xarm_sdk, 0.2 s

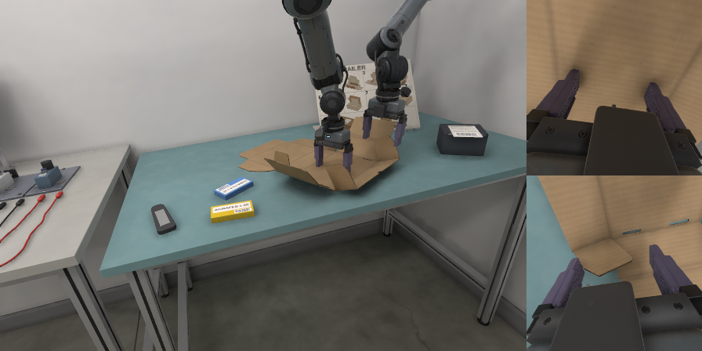R 295 -124 83, 6 0 -100, 100 0 6, 94. L 381 18 15, 0 0 -100, -100 0 0, 94. Base. Camera -117 733 408, 69 -58 -43, -68 -73 -10
right.set_servo_cartesian([295.1, -123.9, 83.5, 176.7, -0.2, 90.2])
right.set_gripper_position(850)
left.set_servo_cartesian([381.1, 17.6, 14.8, -180.0, -0.1, -89.8])
left.set_gripper_position(848)
base.move(0.0, 0.0, 0.0)

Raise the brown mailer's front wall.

right.set_servo_cartesian([323.1, -124.0, 92.4, 175.8, -0.1, 90.0])
left.set_servo_cartesian([377.7, 20.5, 4.9, -180.1, 0.1, -89.6])
left.set_gripper_position(850)
base.move(0.1, 0.0, 0.0)
